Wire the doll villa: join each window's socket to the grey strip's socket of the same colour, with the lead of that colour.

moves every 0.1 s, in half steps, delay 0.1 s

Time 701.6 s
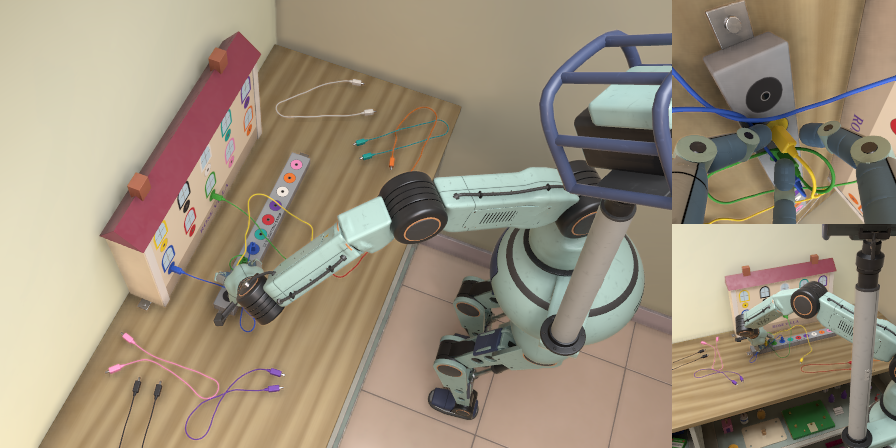C561 R458890432474579555471439573027t500479647i519512647m481511647e543792421

R506472487t500499500i499499500
R507470485t500502500
R507470485
R506476489t500502500
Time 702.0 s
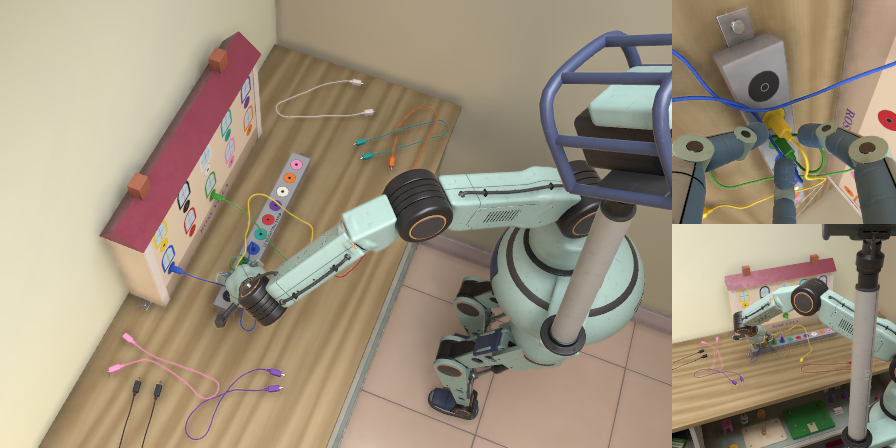C561 R459884429474579555471439573027t500477647i518511647m482511647e544789420

R502486494
hold
hold
hold
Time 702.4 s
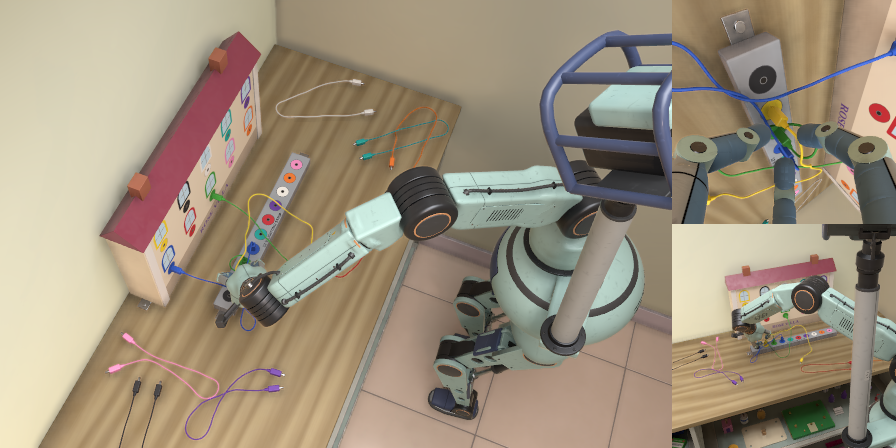C561 R460881428474579555471439574025t500479647i518510647m482511647e545787419

R506482508487500494500
R516464518473498486500
R529458537460498480500
R544468551452498476500
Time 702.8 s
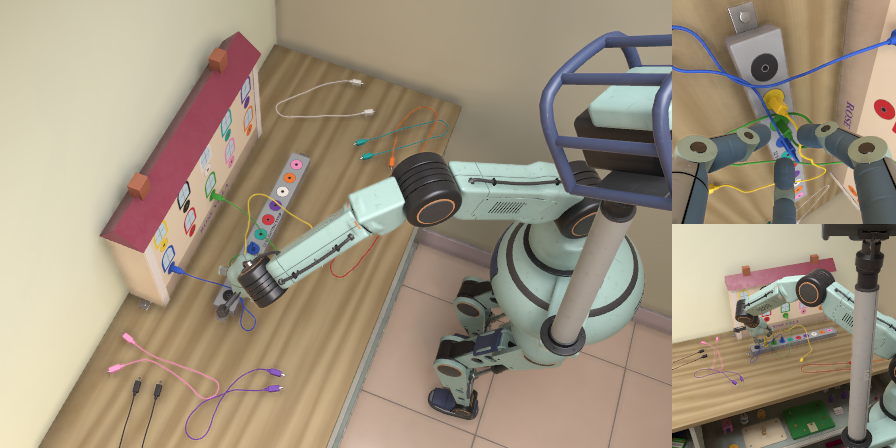C561 R463876431481589541465455582025t500479647i518510647m482511647e548777427

R554482560449496474500
R559494564446496471500
R561504565444496470500
R562514566443496472500
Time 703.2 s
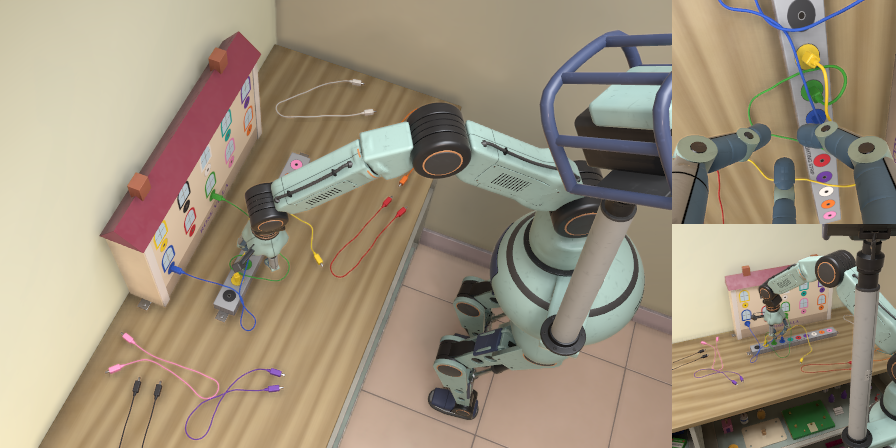C561 R476874443499600503457497590025t500479647i518510647m482511647e551768445

R562524563443496472500
R561530558444496470500
R556538551446496471500
R548544542451496475500
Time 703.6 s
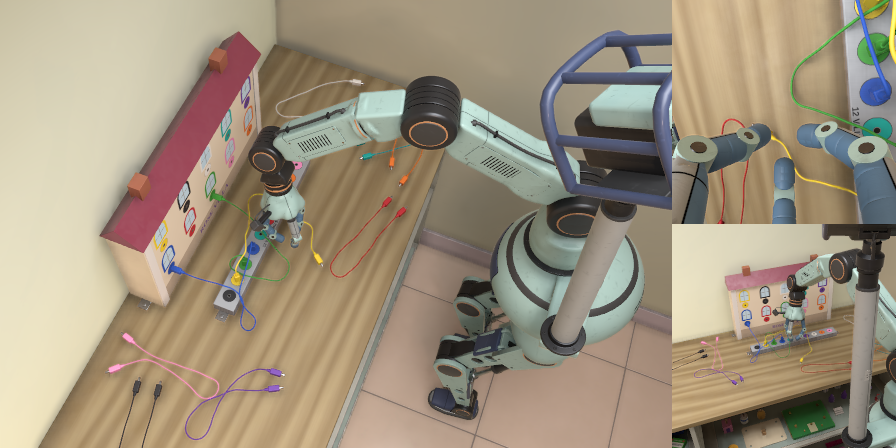C561 R489880455520591464458541581025t500479647i518510647m482511647e549777463

R538544529460498480500
R530542517467498483500
R521540506477498487500
R511534499485498490500
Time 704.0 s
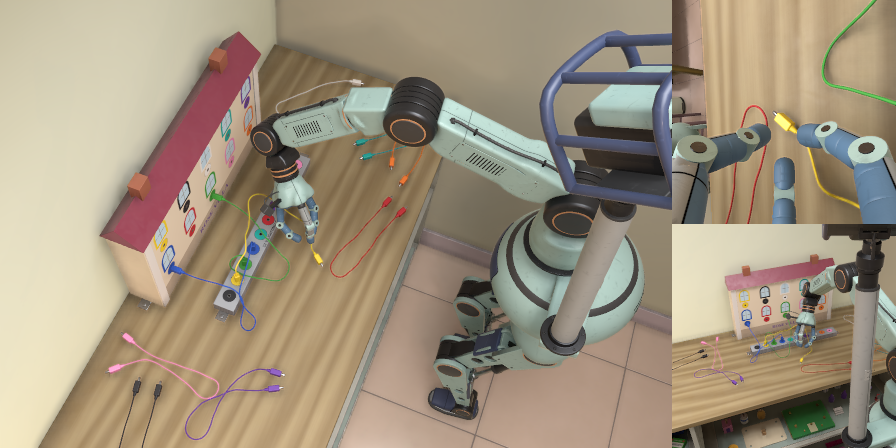C561 R496888458531576443464565567025t500479647i518510647m482511647e545792472

R506520499
R503508500
hold
R500500500500500500500
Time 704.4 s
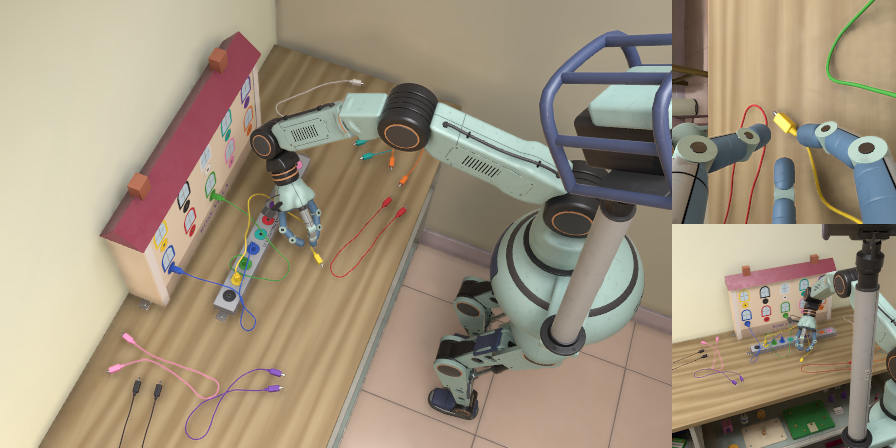C561 R497891458533574441465568565025t500479647i518510647m482511647e544795473

R501502498
R509510486499498502500
R517520473
R517526473500498500500
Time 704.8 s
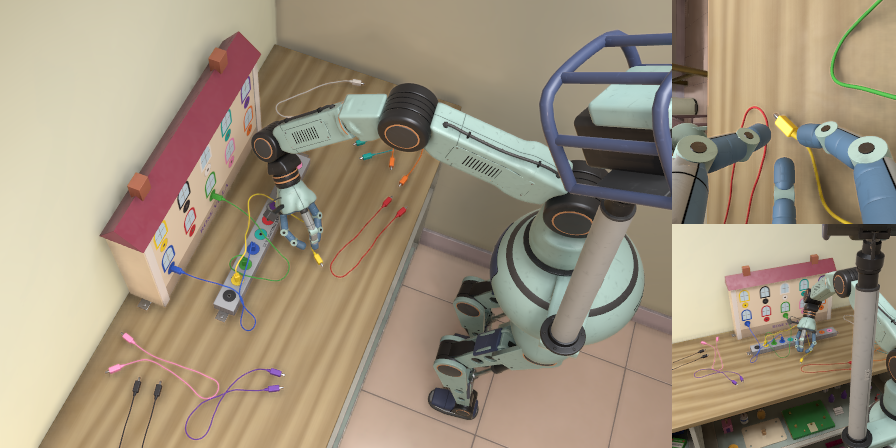C561 R499893455533573441464568564025t500479647i518510647m482511647e544794472

R515528479500498500500
R509524486
R505518491
R503510497
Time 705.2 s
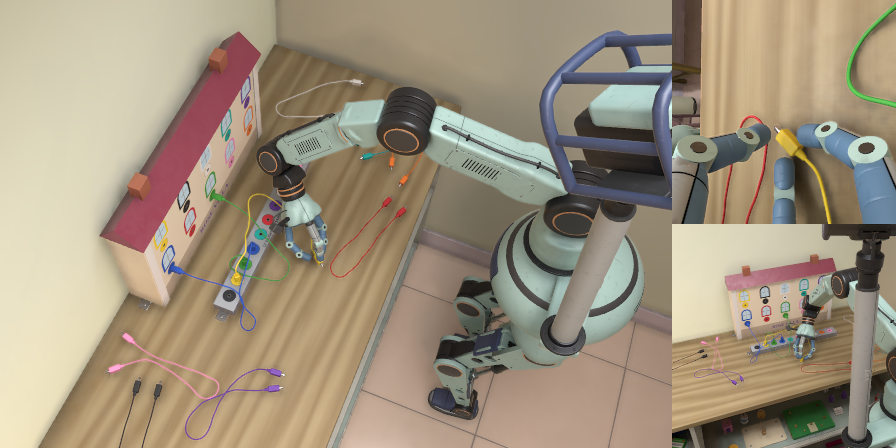C561 R501898452534573441463568563025t500479647i518510647m482511647e543796470

hold
hold
hold
R500504500t500507500i495497500m505497500
R500506500
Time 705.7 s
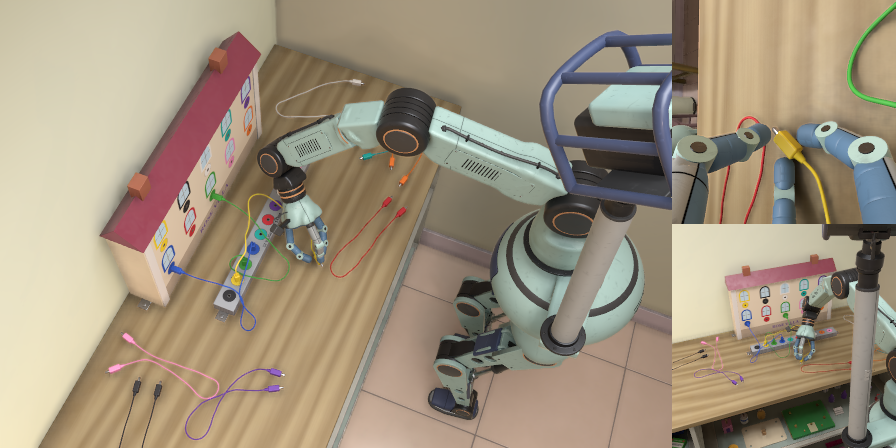C561 R501898452534573441463568563025t500479647i518510647m482511647e543796470

Rt500507500i495497500m505497500
Rt500505499i495498499m505498499
Rt500507497i492496496m508496496
R500498500t500511493i485492491m515492491
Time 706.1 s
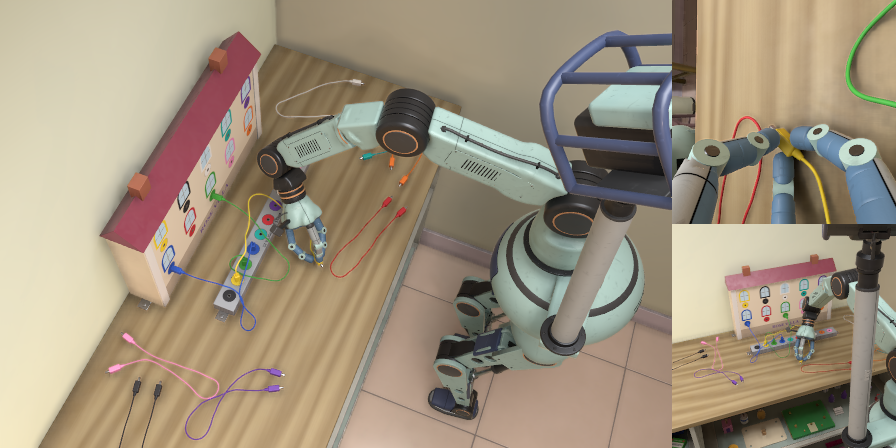C561 R501899452534573441463568564010t500489646i512506647m488506647e543796470

R500490500t500512493i482491489m518491489
R500484500t500507496i485493491m516493491
R500478500t500508496i482493489m519493489
R500474500t500508495i481493488m519492488
